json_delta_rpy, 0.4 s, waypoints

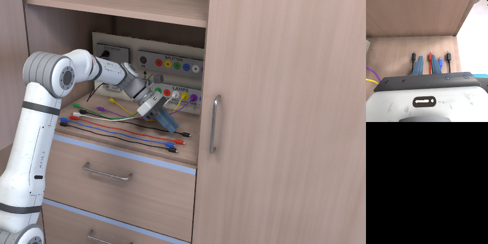R 615 -173 49, 6 -75 -66, -100 -8 0, 20. Base. Camera -530 -619 655, 85 31 -43, 36 -93 5

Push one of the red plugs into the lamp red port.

{"arm": {"position": {"x": -8.7, "y": -4.4, "z": -3.7}, "rotation": {"roll": 0.4, "pitch": 0.2, "yaw": -4.5}}, "base": {"forward": -0.1, "left": 0.0, "turn_left": 0.0}}
